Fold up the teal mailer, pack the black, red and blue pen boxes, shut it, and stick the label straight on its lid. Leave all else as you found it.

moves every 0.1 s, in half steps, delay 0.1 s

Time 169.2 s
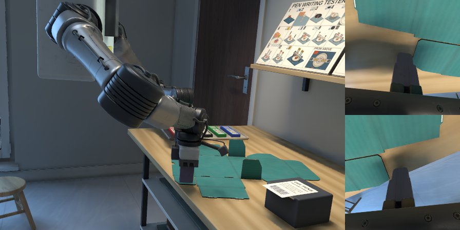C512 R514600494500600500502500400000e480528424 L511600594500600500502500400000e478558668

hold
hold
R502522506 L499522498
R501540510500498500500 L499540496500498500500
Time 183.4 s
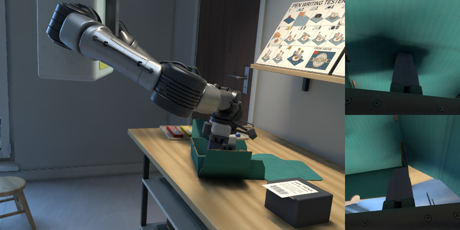C512 R534588518485599500504500400000e503528447 L550605552500600500504500400000e509550622

R481464493499500490500
R541456491500500494500
R586464495501500496500e526470520
R595484498499500496500
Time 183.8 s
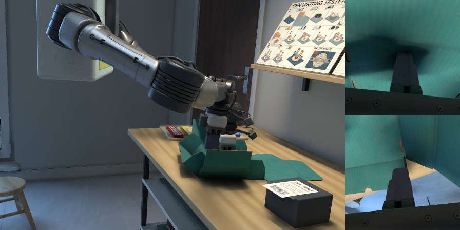C512 R535581517492600500504500400000e502525444 L550605552500600500504500400000e509550622

R598496502498500494500
R598498502500500494500
R599500499500500494500
R600500501500500494500
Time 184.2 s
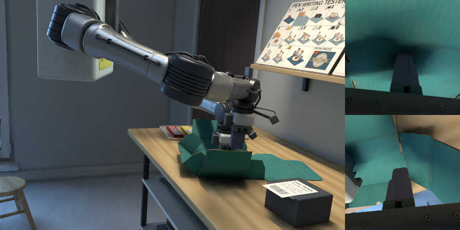C512 R555580517495600500504500400000e508522451 L550605552500600500504500400000e509550622

R598506502500500492500
R596514502500500492500e528496565
R584538502e524506570
R565558501
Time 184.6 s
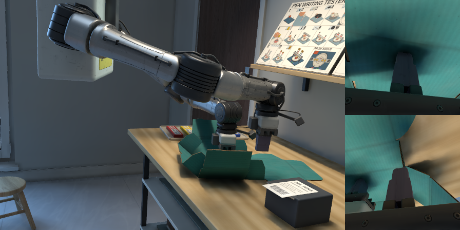C512 R576581518499600500504500400000e514521463 L550605552500600500504500400000e509550622

R520556498
R482532497
R463506496
R461488501
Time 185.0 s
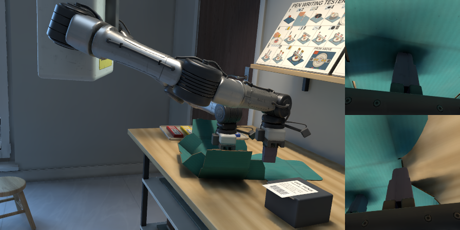C512 R579590518500600500504500400000e515525471 L550605552500600500504500400000e509550622

R451486503
R445492503
R440498502499500498500
R435504504501500496500e481500455 L494514502
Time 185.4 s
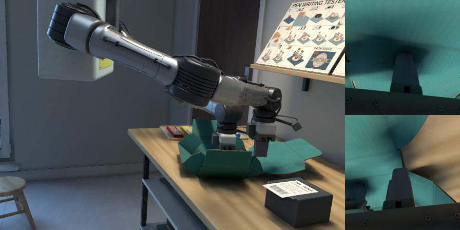C512 R571585518501600500504500400000e513524463 L550605552500600500504500400000e508550622

R432512502502500491500 L482484503
R434520500501500489500 L467448507
R434526500501500487500 L451422512
R437534499501500487500 L443420520
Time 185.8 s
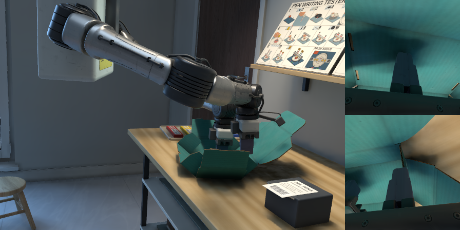C512 R560584518509600500504500400000e509524454 L546598552500600500504500400000e509550624

R444540499502500491500 L440426529
R454540498500500494500 L439432540
R469534500 L443440555e491484565
L444454566502500499500e492472575
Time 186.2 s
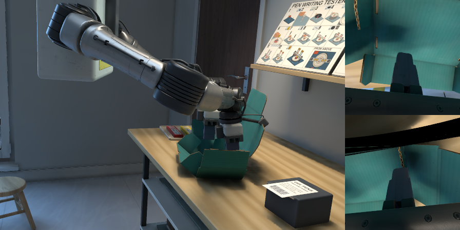C512 R550588518516599500504500400000e504526448 L535583559500600500504499400000e508548634

L450484572502500493500e488470582
L461516567501500487500e476486577
R500516500 L475532544
L490536517
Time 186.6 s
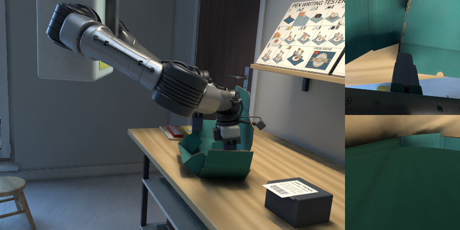C512 R550590519516599500504500400000e504527448 L525582572507600500504500400000e505543650

L515526500500500500500
L531520498502500499500
L537522498501500498500
L537524498500500494500
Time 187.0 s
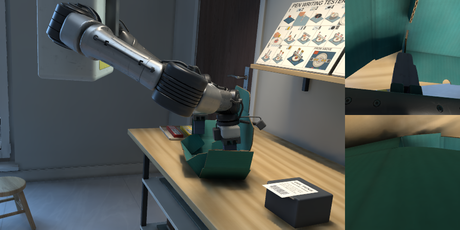C512 R550589519516599500504500400000e504527448 L530584573508600500504500400000e504544652

L537526498501500489500
L536528496503500487500
L532534497501500487500
R497504497 L527538499501500489500
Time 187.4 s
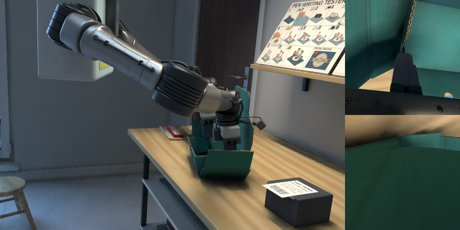C512 R550589519516599500504500400000e504527448 L538587572515599500504500400000e505544650

R498470494 L513532501
R497430488e503458481
R494406477503500503500
R488414464506500507500
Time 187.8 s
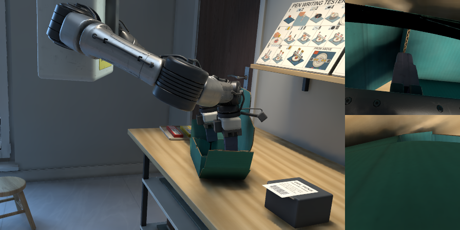C512 R550580517516599501504500400000e504524446 L541590572519598501504500400000e505545649

R477440446514500515500
R470468431522498521540
R472492416525498522540
R479508410523498516540
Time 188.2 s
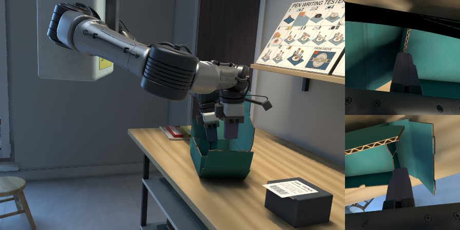C512 R545569505505599512504512401000e497517435 L541590572519598501504500400000e505545649

R488522404522500511540
R496532404522500504540
R502538402521500500540e440500456
R501536408516500500540
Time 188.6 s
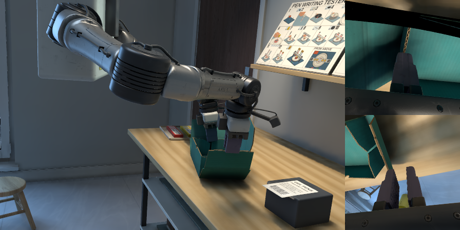C512 R544574486499596528504528404020e483517423 L541590572519598501503500400000e505545649

R500522440511500501540
R498510478504500501536
hold
hold
